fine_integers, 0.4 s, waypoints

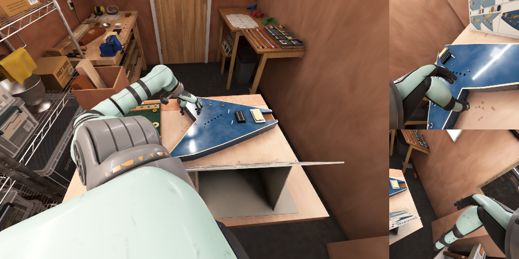R 340 38 574, 0 0 -100, 100 0 0, 81, tips 13 -10 103, 18 89 104, 3 90 105. L 282 550 99, 0 -1 -100, -91 40 0, 55, tips 13 -6 105, 20 -73 105, 6 -73 105. Base. Head 60 49. Camera 31 71 604, 32 57 -75, 87 -50 0
34043,3793,57366,-22190,-22233,20,8060,1259,-1032,10330,1784,8897,10429,338,8961,10529,28205,54967,9906,17138,-26300,116,5522,1293,-550,10453,1985,-7342,10541,554,-7323,10548,0,0,0,10519,8504

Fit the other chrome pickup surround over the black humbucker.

33982,3765,57367,-22191,-22232,23,8060,1258,-1031,10331,1785,8896,10429,337,8960,10529,14550,61137,9752,17217,-26197,1,5488,1303,-502,10453,1987,-7364,10543,557,-7354,10549,1,-3,2,10494,8487
